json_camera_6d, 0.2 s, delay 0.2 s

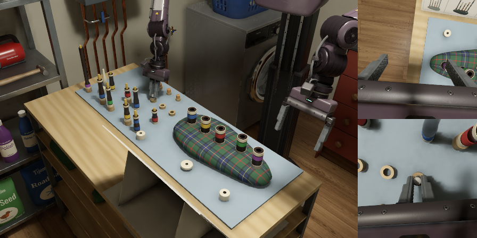R -113 -112 1571, -15 92 37, -84 -32 43, 13. L 322 45 957, -24 90 38, -69 -43 59, 110. Base. Camera 903, 0 -80 -60
{"right": {"position": [-0.113, -0.112, 1.571], "rotation": [-0.516, 0.247, -0.820, -0.843, -0.318, 0.434], "gripper": 0.013}, "left": {"position": [0.322, 0.045, 0.957], "rotation": [-0.686, 0.117, -0.718, -0.687, -0.430, 0.586], "gripper": 0.110}, "base": [0.000, 0.000, 0.000]}

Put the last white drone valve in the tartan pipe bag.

{"right": {"position": [-0.106, -0.133, 1.546], "rotation": [-0.509, 0.252, -0.823, -0.847, -0.314, 0.429], "gripper": 0.000}, "left": {"position": [0.321, 0.045, 0.956], "rotation": [-0.685, 0.117, -0.719, -0.687, -0.431, 0.585], "gripper": 0.110}, "base": [0.000, 0.000, 0.000]}
